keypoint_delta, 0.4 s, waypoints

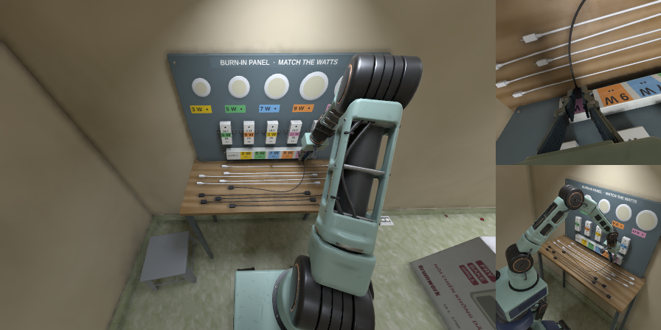R 292 601 633, -1 93 35, -100 0 -3, 16. Base. Camera 683, 0 72 69, 100 0 0

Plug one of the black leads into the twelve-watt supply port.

R500501516492498504508498505 B500500500
